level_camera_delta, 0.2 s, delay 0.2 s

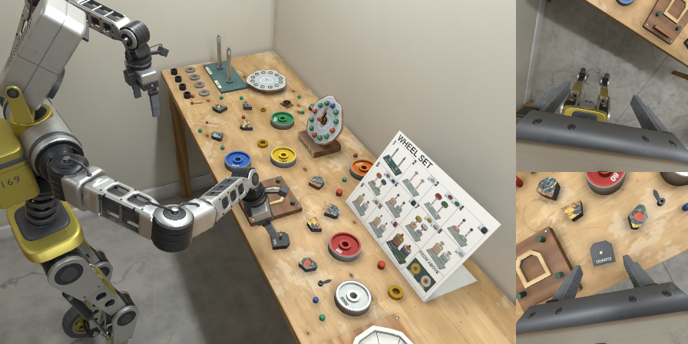R 63 1001 891, 39 92 5, 13 0 -99, 74. L -312 725 1112, 0 100 0, 59 0 -81, 110. Base. Camera 1088, 1 66 75, 100 -2 0

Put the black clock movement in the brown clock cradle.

R509527500500498500500 L500500500
